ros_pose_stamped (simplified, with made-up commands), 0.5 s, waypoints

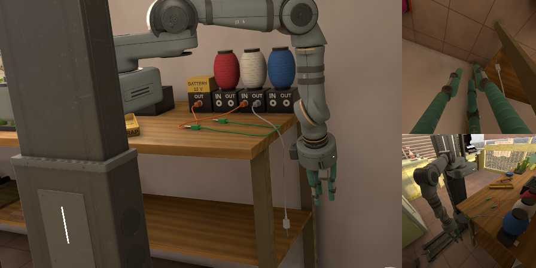R 441 -382 596, 39 4 -92, -84 42 -34, 33. Base. Camera -817 -718 1127, 85 48 -24, 47 -88 -10
pose: {position: {x: 0.4412, y: -0.3820, z: 0.5959}, orientation: {x: -0.529, y: 0.825, z: -0.089, w: 0.179}}
gripper: {position: 0.0327}
base: {forward: 0.0000, left: 0.0000, turn_left: 0.000}

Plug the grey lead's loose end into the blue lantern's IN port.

pose: {position: {x: 0.4454, y: -0.3477, z: 0.5653}, orientation: {x: -0.319, y: 0.923, z: 0.074, w: 0.200}}
base: {forward: 0.0000, left: 0.0002, turn_left: 0.000}
